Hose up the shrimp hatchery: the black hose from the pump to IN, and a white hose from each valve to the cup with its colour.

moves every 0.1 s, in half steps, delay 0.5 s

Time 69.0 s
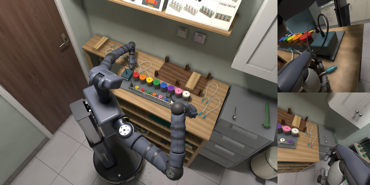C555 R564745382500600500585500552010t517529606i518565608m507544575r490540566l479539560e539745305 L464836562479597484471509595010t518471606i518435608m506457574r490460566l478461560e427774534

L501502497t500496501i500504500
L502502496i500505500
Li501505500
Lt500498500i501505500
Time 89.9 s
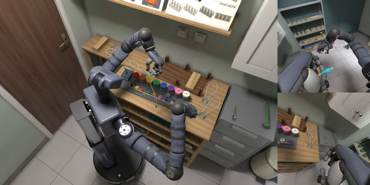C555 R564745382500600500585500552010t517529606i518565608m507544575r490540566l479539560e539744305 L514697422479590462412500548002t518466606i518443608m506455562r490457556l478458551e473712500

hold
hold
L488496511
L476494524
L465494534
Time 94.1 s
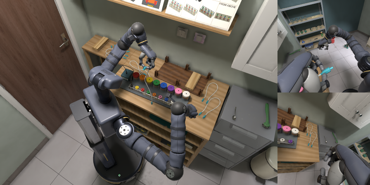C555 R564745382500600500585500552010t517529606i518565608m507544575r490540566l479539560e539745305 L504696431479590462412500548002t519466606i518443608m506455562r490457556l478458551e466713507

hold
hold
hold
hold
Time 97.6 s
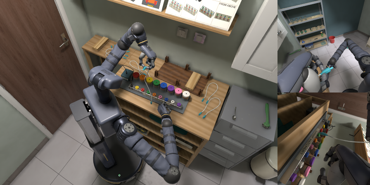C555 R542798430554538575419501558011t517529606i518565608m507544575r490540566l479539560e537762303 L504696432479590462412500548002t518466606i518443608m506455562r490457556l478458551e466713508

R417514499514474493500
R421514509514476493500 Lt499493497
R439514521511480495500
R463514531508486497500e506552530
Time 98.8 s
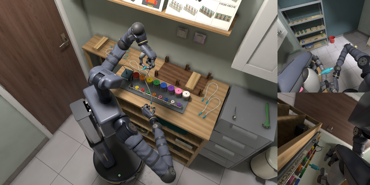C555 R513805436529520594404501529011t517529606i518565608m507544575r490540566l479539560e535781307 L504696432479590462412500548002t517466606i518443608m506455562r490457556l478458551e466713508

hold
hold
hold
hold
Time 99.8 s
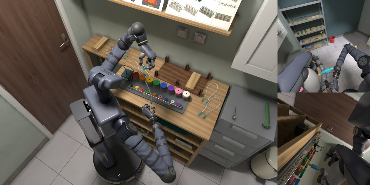C555 R513805437529520594404502529011t517529606i518565608m507544575r490540566l479539560e536781308 L504695431479590462412500548002t517466606i518443608m506455562r490457556l478458551e466713508

R506506523499500498500e528474537
R505504518
R504502509
hold
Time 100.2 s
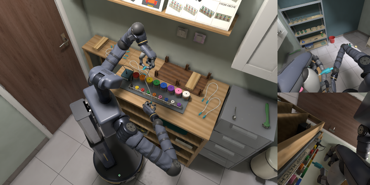C555 R515807444529521593404505529011t517529606i518565608m507544575r490540566l479539560e544777318 L504696432479590462412500548002t517466606i518443608m506455562r490457556l478458551e466713508

hold
hold
Rt500504500i500496500
Rt500505500i500495500
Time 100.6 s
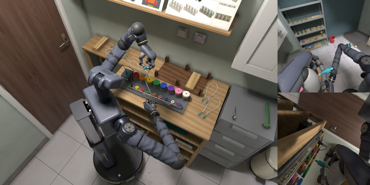C555 R516808448529522593404506529011t517529606i518565608m507544575r490540566l479539560e549774324 L504696432479590462412500548002t517466606i518443608m506455562r490457556l478458551e466713508

R499500498i500495500
Ri500495500
Ri501495500
Rt500500499i500497498l500500499
Rt501507495i502492494m500500497r500500497l500500498
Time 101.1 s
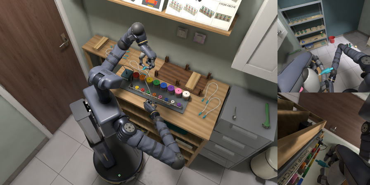C555 R516808448529522593404506529006t517532606i518562608m507544575r490540566l479539560e548774324 L504696432479590462412500548002t517466606i518443608m506455562r490457556l478458551e466713508

R501488502t502515491i503487491l500500497 L507506503503500498500
R505468504t502516491i503486492m500500497r500500497 L518516505509500496500
R521458520t502516492i503484492m500500497r500500497l501500497 L532528507516500491500
R543464541500502500500t502516492m500500497r500500497 L544538511521500488500t502493497
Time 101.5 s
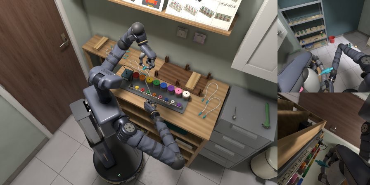C555 R516808448529522593404506529003t517533606i518558608m507544575r490540566l479539560e548774324 L504696431479590462412500548002t517466606i518443608m506455562r490457556l478458551e466713508

R565476562501502502500i503484491m500500497r500500497l501501498 L558548513527500486500
R581484578504502502500t502517491i503484490m500500497r500500497l500500498e500566549 L570554517533500482500
R591490583505504504500e502560562 L576554518537500479500t501491496i502510494
R592488587m500500497r500501497l500500498 L576552518537500479500t501489495i503511493
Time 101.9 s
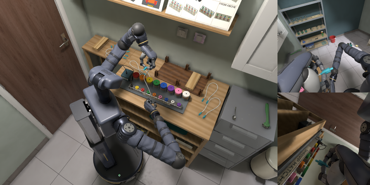C555 R517803449529521593404506529001t518535605i519557607m507544571r490540563l479539557e550769325 L507698432481592466412500548002t517466606i518443608m506455562r490457556l478458551e467713507

R591490585504504502500 L570546517534498479500t501487494i503513492
R589488587504504502500m500500497l500501499 L562538515531498481500t501486492i500514490
R581494578e500522580 L550528512524500486500t503484490i499515489
R569502564501502502500m500501498r499501499l500501499e500512573 L538518510519500489500t503483491i502516489
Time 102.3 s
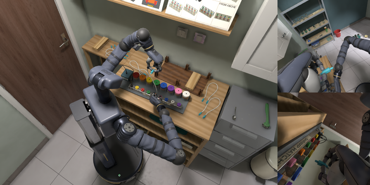C555 R532798463530520593405504530001t518535606i519557608m507544567r490540559l479539554e551779335 L520709436492599487412499548002t518466606i518443608m506455562r490457556l478458551e470714504

R547516543503502501500e494516551 L523510506511500492500t502486492i502515490
R523530523 L508504502t501490496i502511494l500500499
R507530507500502500500r500502499l500501499 L500500500502500499500t501494497i501508495
hold
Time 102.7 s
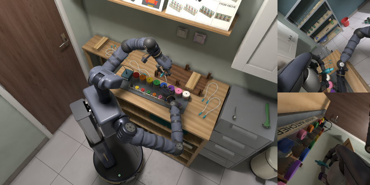C555 R551796481532519593405501532001t518535606i519557608m507544564r490541557l479540552e551787353 L535718441505599511412499547001t517466606i520443608m506455562r490457556l478458551e473714501

Ll501500500
L499500498t500493497
hold
hold
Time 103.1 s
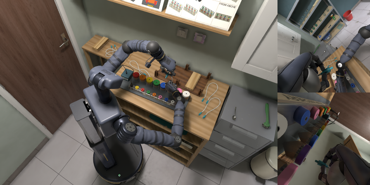C555 R560801489532518593406500533001t518535606i519557608m507545562r490542556l478541551e550791361 L540720442509598518412500547002t518466606i518443608m506455562r490457555l478458550e474714500

hold
hold
R499510498496500505500
R498518497494500509500
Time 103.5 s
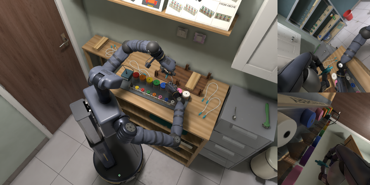C555 R560801489533518593406500533001t518535606i519557608m507545562r490543556l478542551e549791361 L539720442509598518412500547002t519466606i518443608m506455562r490457555l478458550e474714500

R498522497
R499522498
R500518500
R500512500
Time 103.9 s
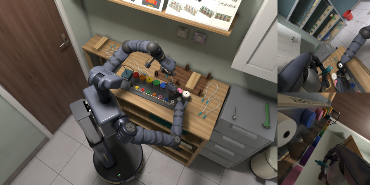C555 R560803489532520592406499533001t518535606i519557608m507545562r490543556l478542551e549791361 L539720442509598518412500547002t519466606i518443608m506455562r490457555l478458550e474714500

hold
R500506500498500501500
R502506499
hold
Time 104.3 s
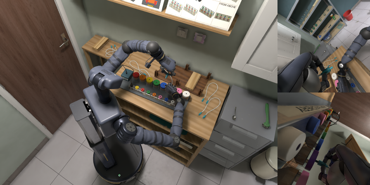C555 R559806489532521592406497533001t517535606i519557608m507545562r490543556l478542551e548793361 L539720442509598518412500547002t519466606i518443608m506455562r490457555l478458550e474714500

hold
hold
R503510501
R504514502t505523485i505479483
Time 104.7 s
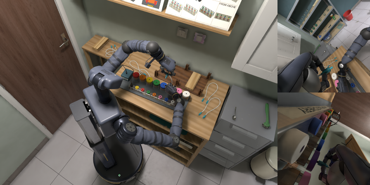C555 R559807489532522592406497533001t517535606i519557608m507545562r490543556l478542551e548793361 L539720442509598518412500547002t519466606i518443608m506455562r490457555l478458550e474714500

R504518502t505524484i506477482
R504520499t505526483i506476481
R504522499
R504526499e488520504
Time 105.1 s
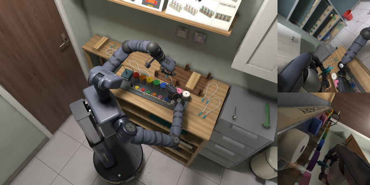C555 R560807489532522592406497533001t517535605i519557608m507545562r490543556l478542551e548794361 L539720442509598518412500547002t519466606i518443608m506455562r490457555l478458550e474714500

R506528501
R507532500
hold
hold
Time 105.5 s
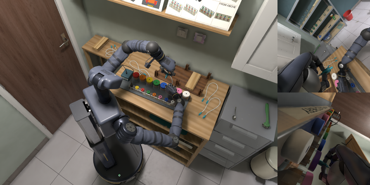C555 R560808489532521592406497533000t516536605i518557608m507545562r490543556l478542551e547795362 L539720442510598518412500547002t519466606i518443608m506455562r490457555l478458550e474714500

hold
hold
hold
hold
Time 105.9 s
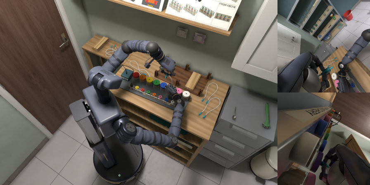C555 R560809489531521593406497533000t516536605i518558608m507545562r490543556l478542551e546797363 L539720441510598518412500547002t519466606i518443608m506455562r490457555l478458550e474714500

R503512501t503517490i504482489
R500504500500500500500t501504498i501495498
R498502501t500499500i500501500
R499502498t500498500i500502500
R496498481t500496501i500503499
R496492459t500495500i499505500m500500501r500499501l500500501
R495484433500502500500t501492500i499508500m500499505r500498504l500498504
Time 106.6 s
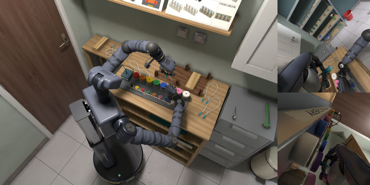C555 R560809489532522592406497533000t516536605i518557608m507545562r490543556l478542551e546797362 L539720442509598518412500547002t519466606i518443608m506455562r490457555l478458550e474714500

R491482414498502501500t501495501m500499506l501497504e503482413 L501502497502500499500
R490478395496502501500t501497500m500500506r500498506l500499504e502468394 L507518500507504495500
R491476385492504503500m499500506r500500504l501500502e495458384 L515540504516510491500
R492474379486508505500m499500505r500500504l501500502e490442380 L525562507524514486500
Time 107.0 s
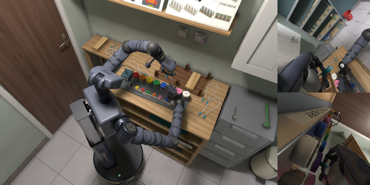C555 R559809485532522592406497533007t516531606i518562608m507545563r490543556l478542551e546797357 L539720442509598518412500547002t519466606i518443608m506455562r490457555l478458550e474714500

R493472378481510508500r500500502e485428384 L533580506530518479500e504530519
R496470379475514513500m500500502r500500502l500500502e480414390 L542598508533524474500e504542524
R500470381468520517500t500500501r500500502l500500502e472404400 L547610511538526471500t499492496i502509495e505552525
R507470391462526522500 L552616515539528465500t499490495i502510493e505560525
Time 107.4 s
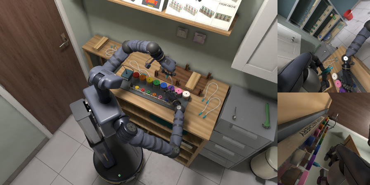C555 R557804463534525591407497536015t517526606i517568608m507544570r490541562l478540556e546791335 L541724443513596523414500550002t519466606i518443608m506455562r490457555l478458550e474716501

R512470402455532526500r500499501l500500502 L554616514540528463500t500488494i503512492
R513468413456536531500 L554618514536528460500t501486493i503514491
R515468424460542533500 L554620514533528460500t501485492i503515490
R514468432463546535500 L551622513530528459500t502483490i504517488
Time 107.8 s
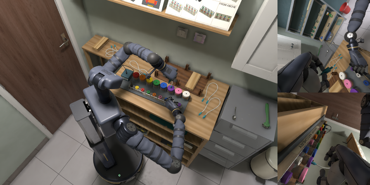C555 R557799437540544580411497546015t517526606i517568608m506544574r490541565l479539558e542773312 L551743445534584542423500563002t518466606i519443608m506455562r490457555l478458550e476724506

R513464438471550535500 L548622513528526459500
R511460442477552533500 L542624512524524461500e488620511
R510460444481554533500 L537622511520520466500e482622503
R509458450486558532500 L527610508513516474500e481612494
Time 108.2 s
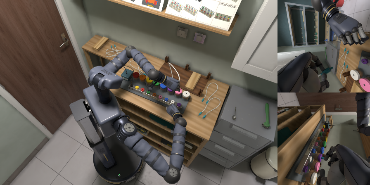C555 R559794416545573551427497569015t517526607i517568608m506544574r490540566l478539560e536759301 L563767448564557551437500578001t518466606i519443608m506455562r490457555l478458550e477740511

R510458454490560531500 L519596506509510482500
R509456457493560529500 L511572505505506489500t501485492i503515490
R508456458497560527500 L504552502503504493500t501487493i503514491
R504454461499562527500 L501526502t500492496i502510494
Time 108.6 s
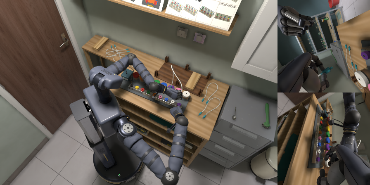C555 R561787404539589523454497589015t517526607i517568608m506544574r490540566l478539560e533754298 L572789450583531547451500587001t518465606i518443608m506455562r490457555l478458550e475765513

R505452462503562525500 L501510502t500494497i501508495
R505448465506562523500
R504442468506562520500
R503434473506562515500
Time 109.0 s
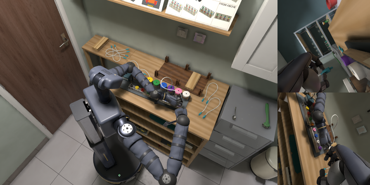C555 R563779393524597503497498600015t517526607i517568608m506544574r490540566l478539560e530752295 L576807451589518542457500590001t518465606i519443608m506455562r490457555l478458550e471781511

R502428482505562511500
R500426493502556506500
R498428501499548503500e542476539
R498440504497536499500
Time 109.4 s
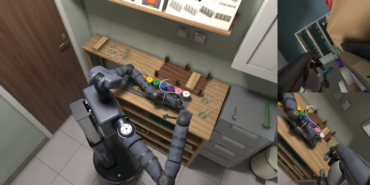C555 R563768385506600499542498591015t517526607i517568608m506544574r490540566l478539560e528751293 L576809451589517542457500590002t518466606i518443608m506455562r490457555l478458550e471783510

R499456503497526499500
R498476501497514499500
hold
R500500500500500500500
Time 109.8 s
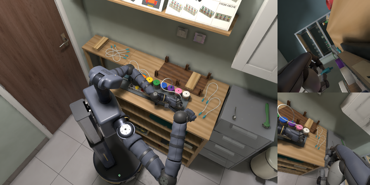C555 R563751382500600502578499562015t517526607i517568608m506544574r490540566l478539560e534747299 L576809451589517542457500590002t518466606i518443608m506455562r490457555l478458550e471782510

hold
hold
L498500501
L494506499501500497500
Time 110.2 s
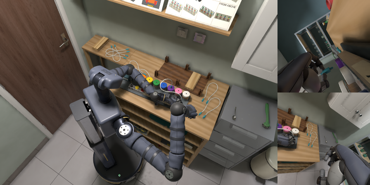C555 R563745382500600500586500552015t517526607i517568608m506544574r490540566l478539560e538744304 L576809451589517542457500590002t518466606i518443608m506455562r490457555l478458550e471782510

L488512496
L491518497501500497500
L496520501
L500518500
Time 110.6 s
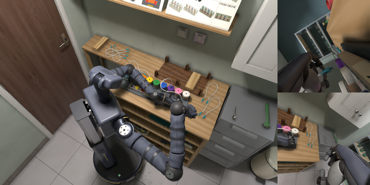C555 R563745382500600500585500552015t517526607i517568608m506544574r490540566l478539560e538744304 L576809451589517542457500590002t518466606i518443608m506455562r490457555l478458550e471782510

L500512500
L499508498
Lt500492497i502509494
Lt501491496i503511493
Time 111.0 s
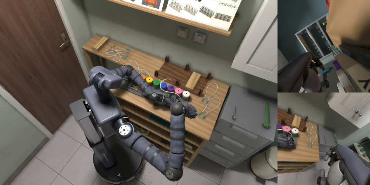C555 R563745382500600500585500552015t517526607i517568608m506544574r490540566l478539560e538744304 L575813451589516542457501590002t518466606i518443608m506455562r490457555l478458550e469786510

Lt501489495i503513492
Lt502487493i501515490
Lt502486492i499516488
Lt503488494i503513491
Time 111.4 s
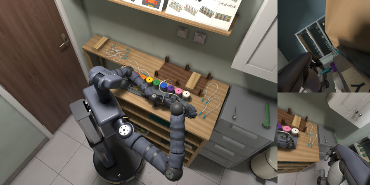C555 R563745382500600500585500552015t517526607i517568608m506544574r490540566l478539560e538744304 L575814450589515542457501590002t517466606i519443608m506455562r490457555l478458550e469788509

Lt502491496i502510493
L501504502t503490495i503512492
L501510504t503489495
L501514504t503486493i503514490
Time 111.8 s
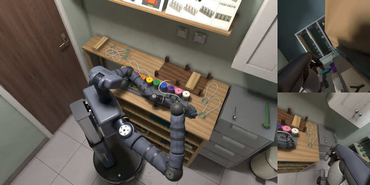C555 R563745382500600500585500552015t517526607i517568608m506544574r490540566l478539560e538744304 L575814451589516542457501590001t517466606i519443608m506455562r490457555l478458550e468788509

L501518504t503483491i504517488e501504497
L501520504501498502500t504481489i505519486
L500522507501498502500t505479487i505521483
L501526509t505476485i506523481
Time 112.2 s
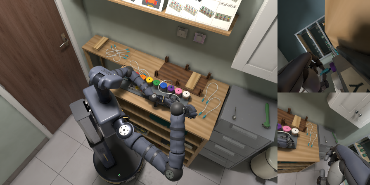C555 R563745382500600500585500552015t517526607i517568608m506544574r490540566l478539560e538744304 L575815451589515542457501590002t517466606i518443608m506455562r490457555l478458550e468788509

L501530509t506475484i506524480
L501530509t506476483i506524481
hold
hold
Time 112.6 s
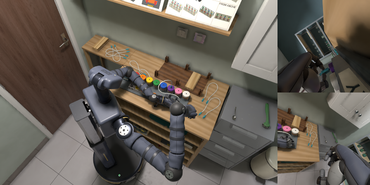C555 R563745382500600500585500552015t517526607i517568608m506544574r490540566l478539560e538744304 L575815451589515543457501590001t516465606i518443608m506455562r490457555l478458550e468788509

L500518510
L501512509
L501518509
L501526509
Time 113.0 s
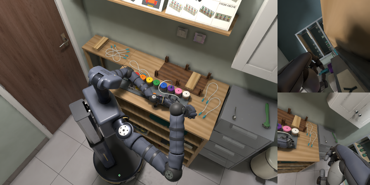C555 R563745381500600500585499552015t517526607i517568608m506544574r490540566l478539560e538744304 L575816451589514542457501590000t515464605i518442608m506455562r490457555l478458550e468789509

L500530510
L501532509
hold
hold
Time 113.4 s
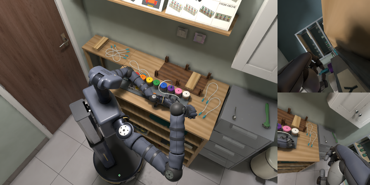C555 R563745382500600500585500552015t517526607i517568608m506544574r490540566l478539560e538744304 L575816451589515542457501590000t515464605i518442608m506455562r490457555l478458550e468789509

hold
hold
L500526510t507477485i506524481
L499514506t503488494i503513493
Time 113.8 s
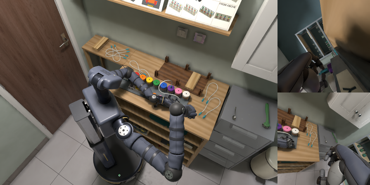C555 R562745381500600501585499552015t517526607i517568608m506544574r490540566l478539560e538744304 L575816451589514542457501590000t514464605i518442608m506455562r490457555l478458550e468790508

L501500502500500500500t500501500i500501500
L501494502499500503500t500502500i500499500
L502490503499500506500t500503500i500497500
L501492502501500504500t500504499i500497499
L502494499t501505501i499495499m500501503r500502502l500502502
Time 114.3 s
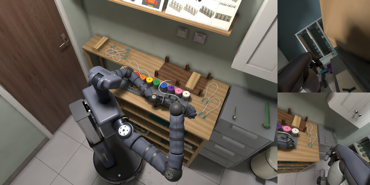C555 R563745381500600500585499552015t517526607i517568608m506544574r490540566l478539560e538744304 L575816451589515542457501590000t514464605i518442609m506455562r490457555l478458550e468789509

Lt502503501m500502507r500501504l500501503
L500500500t503501501m500501508r501503505l501502506
Lm500500506r500501506l501501503
Li500501500m500500505l501502503
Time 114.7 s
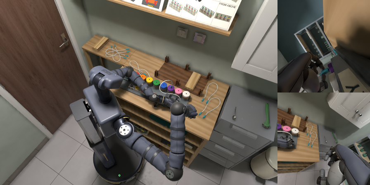C555 R563745382500600500585500552015t517526607i517568608m506544574r490540566l478539560e538744304 L575815451589518542457501590004t514467606i518440609m506455562r490457555l478458550e469787509

Lt501496500i501505500m500500504r500500505l500501504
Lt501495500i501506500
L501502502i501506500
Li500506500
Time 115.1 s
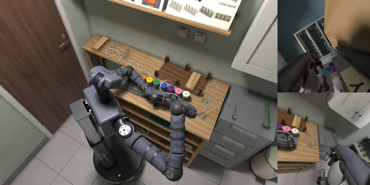C555 R563745382500600500585500552015t517526607i517568608m506544574r490540566l478539560e538744304 L575815451589518542457500590010t517470606i517435608m506457571r490460561l478460555e469787509

Lt500499498i500505497
Lt502488493i503513491m500500497r500500498l501499498
Lt503478486i505520484r500500497
Lt503476484i505522483m500500497r500500497l501499497
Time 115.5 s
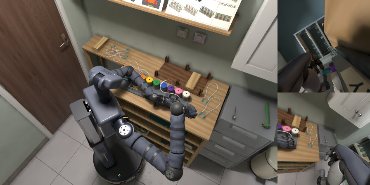C555 R563745382500600500585500552015t517526607i517568608m506544574r490540566l478539560e538744304 L575815451589518542457500590003t518467607i518440609m506457574r490460566l478461559e469787509

L500506500t504475483i506524482m500500497r500500497
L501512502m500500497r500500497l500500498
L501518502i506525481m500500497r500500497l500500498
L503522501m500500497r500500497l500500498
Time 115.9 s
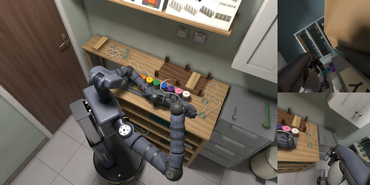C555 R563745382500600500585500552015t517526607i517568608m506544574r490540566l478539560e538744304 L575815451589518542457500590001t518466605i518443607m506457572r490460564l479460558e469787509

L501524502
L498524504m500500497r500499497l500499498
R504502502 L497524507
L500518510
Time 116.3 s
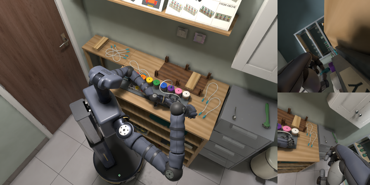C555 R563745382500600500585500552015t517526607i517568608m506544574r490540566l478539560e538744304 L575815451589517542457500590000t517464605i518443608m507456568r490460561l479460555e469787509

L501520509i506525480m500499498r500499499l500499498
L503520508
L505522507
L502522506t505477484r499499499
